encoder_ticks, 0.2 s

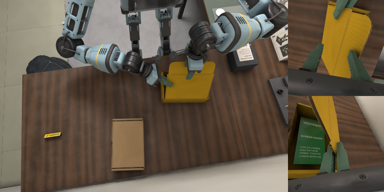R joints 61 36 -59 117 47 -42 -35, 475 1 149, 41 77 -48, 82 -8 57, 6. L joints 108 25 -76 109 81 -100 -17, 465 67 252, 15 -2 -99, -98 15 -15, 51. Torso joints 437. Base. Camera 747 -172 1008, -26 5 -96, 16 99 1
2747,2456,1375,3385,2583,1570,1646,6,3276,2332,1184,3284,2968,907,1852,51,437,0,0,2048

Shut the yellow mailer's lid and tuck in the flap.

2746,2457,1375,3383,2585,1573,1643,0,3270,2340,1157,3322,2961,932,1885,51,438,0,0,2048
